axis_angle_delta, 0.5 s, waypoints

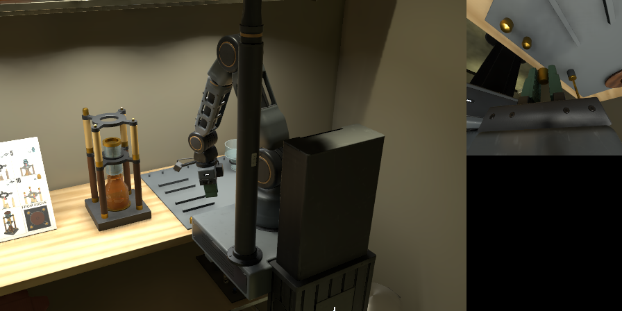R 341 41 96, -7 -12 -99, 84 -54 1, 17. Base. Camera -929 735 880, 78 -47 -41, -51 -86 2

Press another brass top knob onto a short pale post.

position: 9.3 8.0 15.6; rotation: 0.01 -0.12 -0.99 0.7; gripper: 0.0
base: 0.0 0.0 0.0
